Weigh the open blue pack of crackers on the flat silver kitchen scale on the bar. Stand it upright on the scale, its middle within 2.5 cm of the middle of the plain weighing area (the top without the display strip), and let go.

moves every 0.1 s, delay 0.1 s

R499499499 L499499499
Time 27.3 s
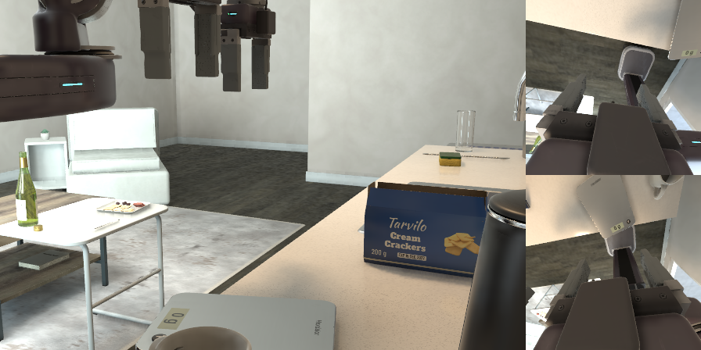C510 R475500419500600500457500410094e422400406 L491509494500600500458500409094e450394487

L508502497
L522506494500500499500
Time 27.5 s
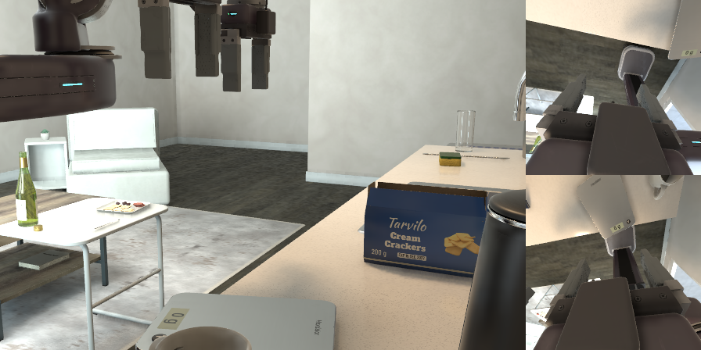C510 R475500419500600500457500410094e423400406 L493509494500600500458500409094e451395487

L536510491
L545513489499499499500
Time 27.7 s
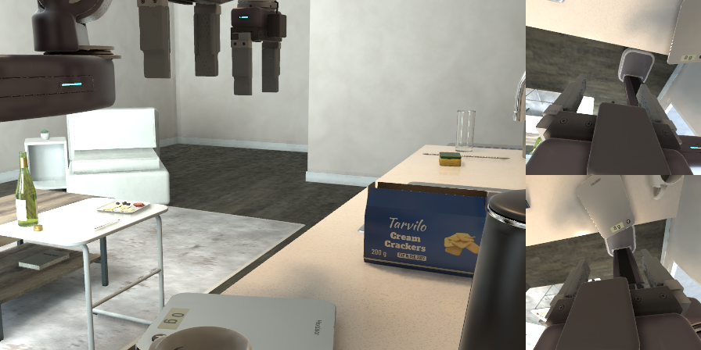C510 R475500419500600500457500410094e422400406 L498511493500600500458500409094e454396487

L549515488499499498500
L549515488
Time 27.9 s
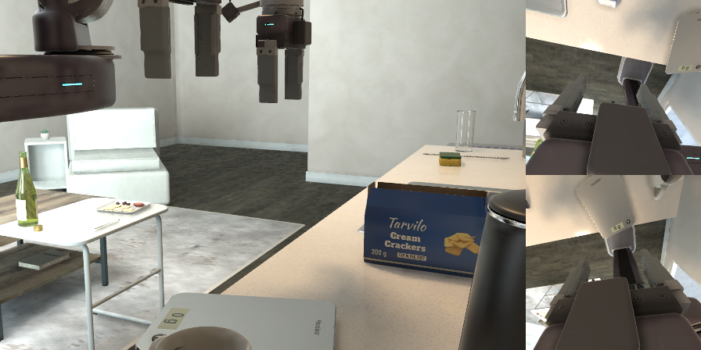C510 R475500419500600500457500410094e422400406 L508514490500600499459500409094e462400486

L548515487499500498500
L548516487499500497500
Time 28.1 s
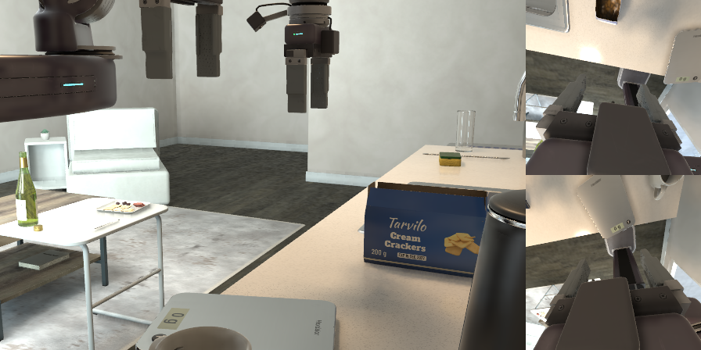C510 R475500419500600500457500410094e422400406 L519518488501600499459500409094e471405485

L548517488
L548518488
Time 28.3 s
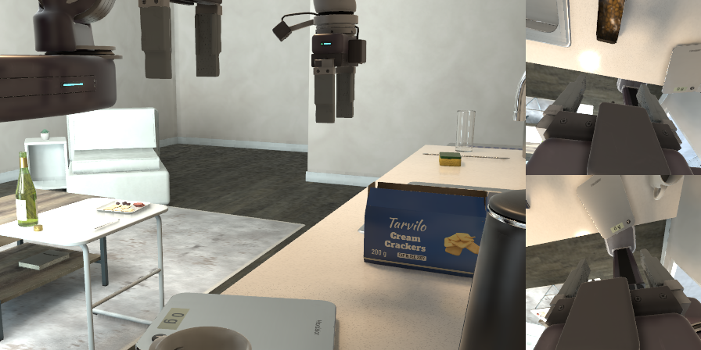C510 R475500419500600500457500410094e422400406 L530522485502600499459500409094e478411484

L548519488499499497500
L547521488
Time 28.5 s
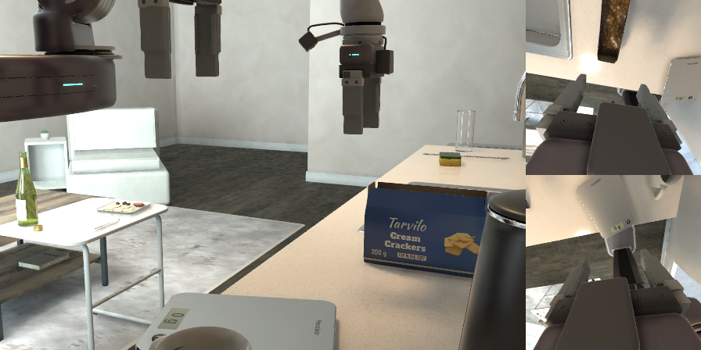C510 R475500419500600500457500410094e422400406 L543527482503600498459500409094e489422483

L545523489
L544526489499500497500
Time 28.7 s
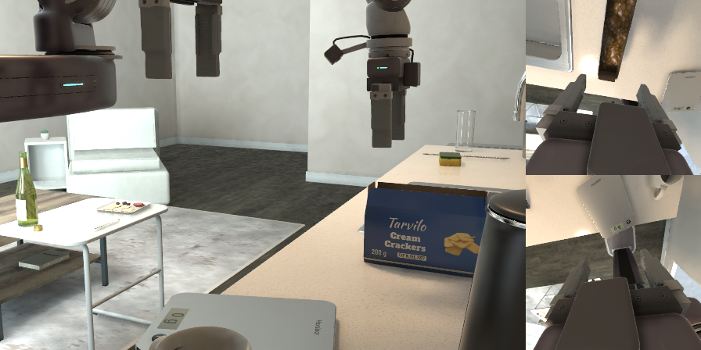C510 R475500419500600500457500410094e422400406 L551531481503600498460500409094e492426482

L535526491
L522524494
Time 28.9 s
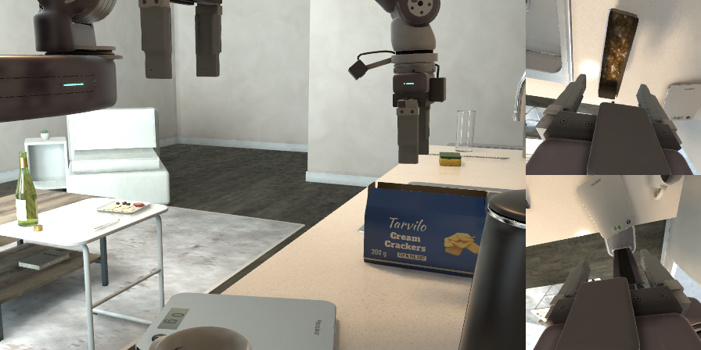C510 R475500419500600500457500410094e422399406 L561538478505600497459499409094e500441481

L510516496
R497499500
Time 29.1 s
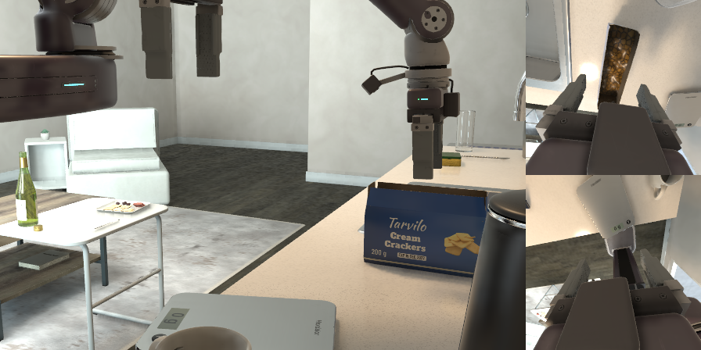C510 R475500419500600500457500410094e422399406 L564543478505600497460500409094e502447480

L499500500
hold
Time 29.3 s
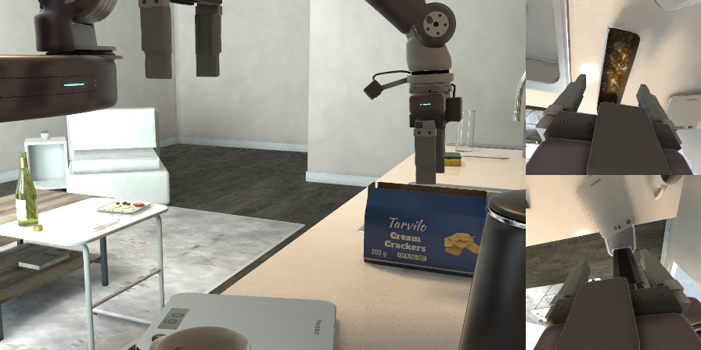C510 R475500419500600500457500410094e422399406 L564543477506600497460500409094e502447480

hold
L498506499500500499500
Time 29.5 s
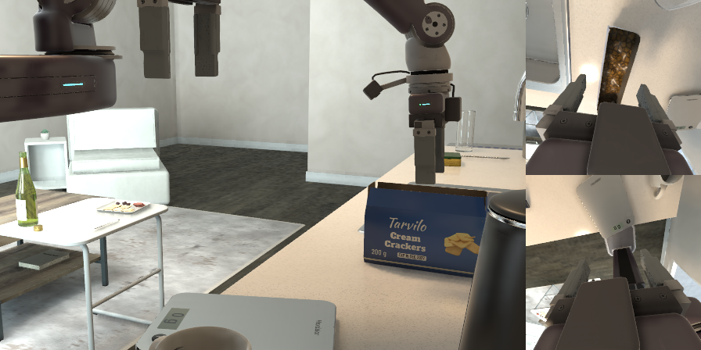C510 R475500419500600500457500410094e422399406 L564543478506600497460500409094e502447480

L497518499500501499500
L497528499
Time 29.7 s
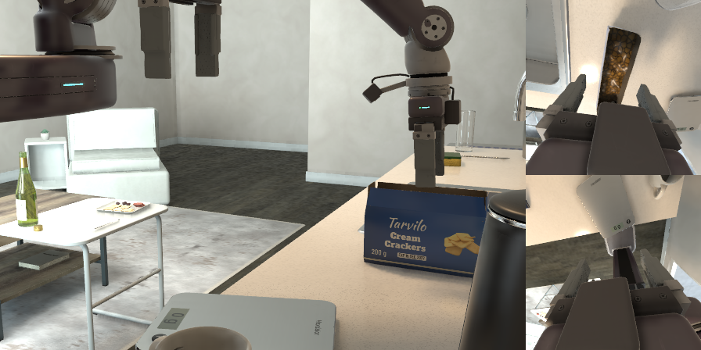C510 R475500419500600500457500410094e422400406 L564547477506600497459500409094e502449480

L500534499
L501534498
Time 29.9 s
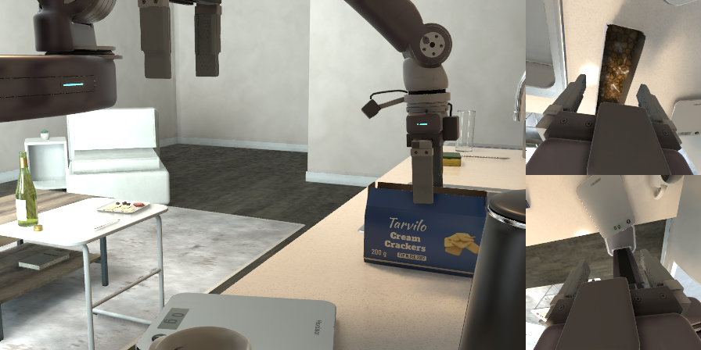C510 R475500419500600500457500410094e422399406 L564554477506600497459500409094e503455480

L501530498500500499478
L500521499
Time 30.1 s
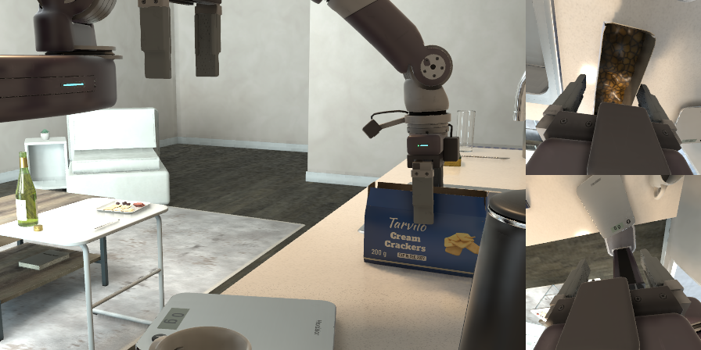C510 R475500419500600500457500410094e422399406 L564562477506600497459500409086e504462480

L500515499
L499508499
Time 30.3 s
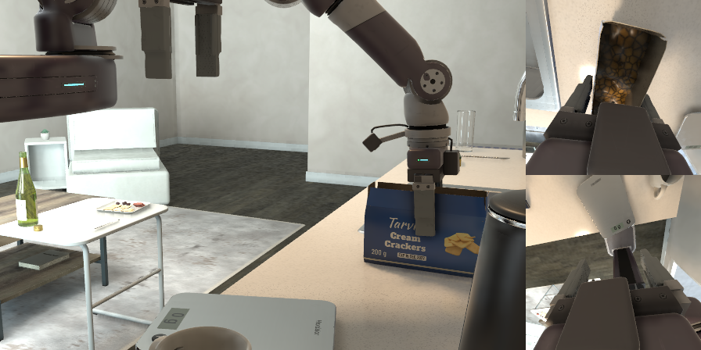C510 R475500419500600500457500410094e422399406 L565564477507600497459500409072e504464480

hold
hold
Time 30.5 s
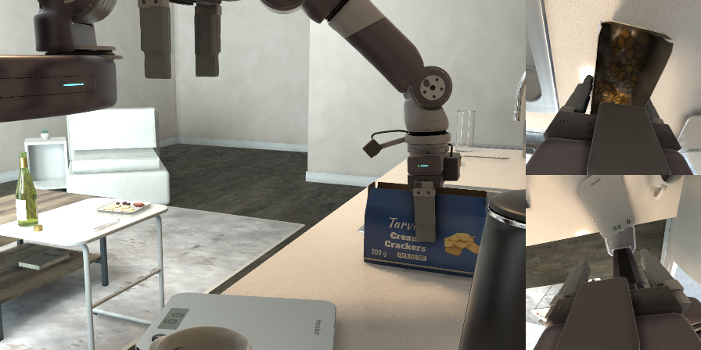C510 R475500419500600500457500410094e422399406 L565566477507600497459500409072e504466480

hold
hold
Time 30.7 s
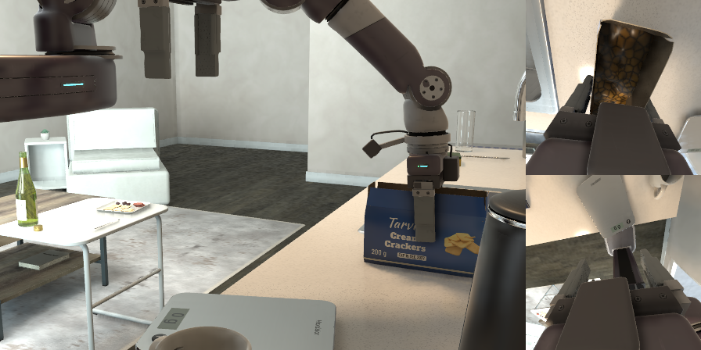C510 R475500419500600500457500410094e422399406 L564566477507600497459500409072e504466480

hold
L498498499
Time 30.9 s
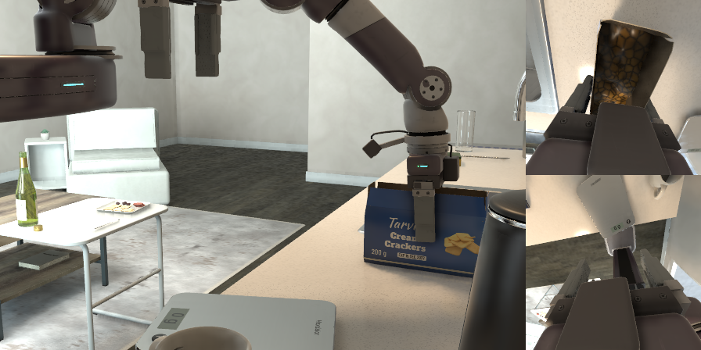C510 R475500419500600500457500410094e422399406 L564566477507600497459500409072e504466480

L498497499
hold
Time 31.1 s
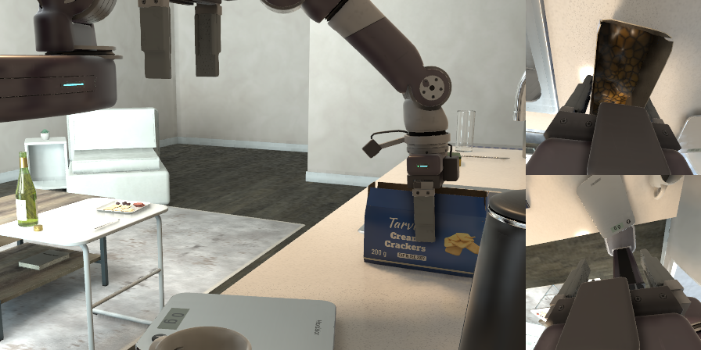C510 R475500419500600500457500410094e422399406 L564566477507600497459500409072e504466480

hold
L498499500500500500497
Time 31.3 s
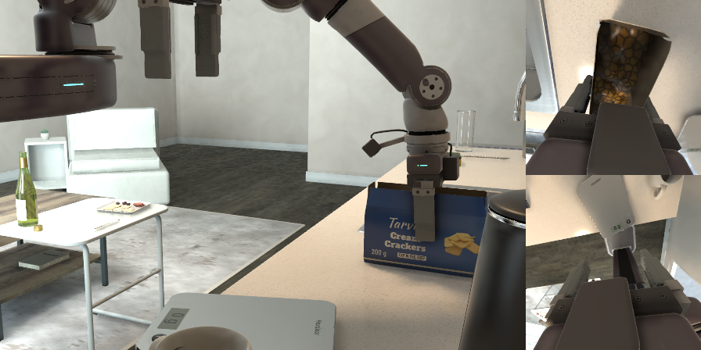C510 R475500419500600500457500410094e422399406 L564566477507600497459500409072e504466480

hold
L498498500500500500497
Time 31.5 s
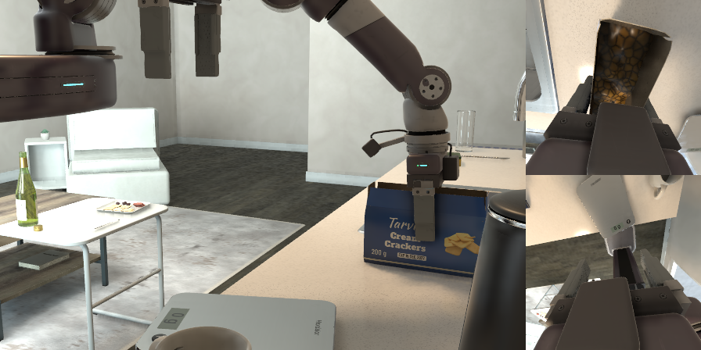C510 R475500419500600500457500410094e422399406 L564566477507600497459500409069e504466480

hold
L499498499500500500497
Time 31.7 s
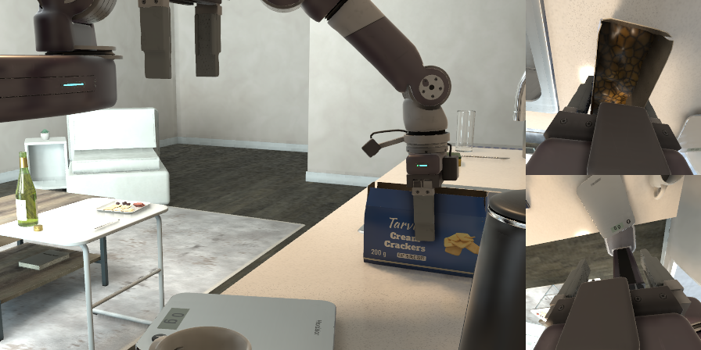C510 R475500419500600500457500410094e422399406 L564566477507600497459500409066e504466480

hold
hold
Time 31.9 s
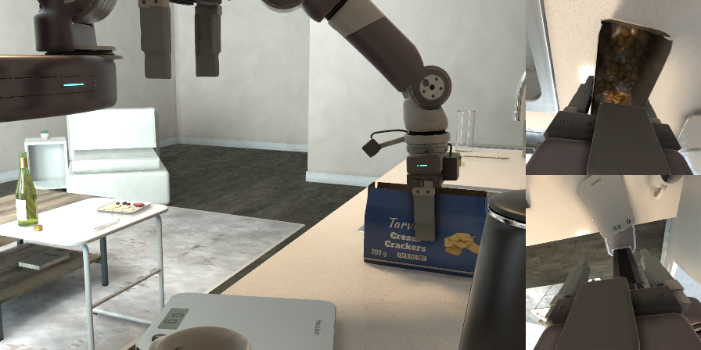C510 R475500419500600500457500410094e422399406 L564566477507600497459500409065e504466480

L498492500
L498482501
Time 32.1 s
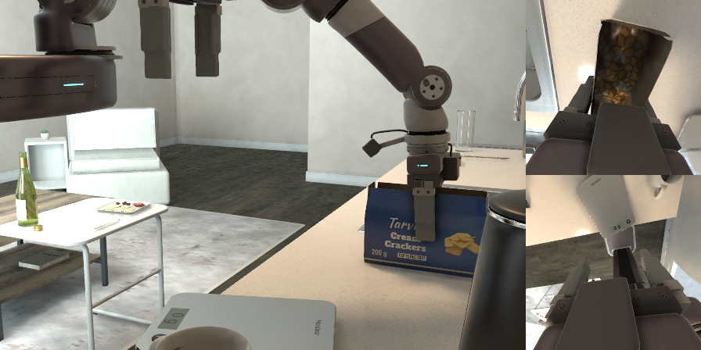C510 R475500419500600500457500410094e422399406 L564565477506600497459500409065e504465480

L498474500
L498471500
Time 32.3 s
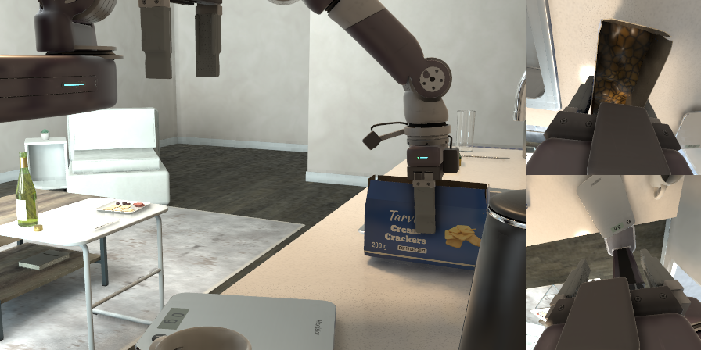C510 R475500419500600500457500410094e422399406 L564562477507600497459500409065e504463480

L498478500
L498489500
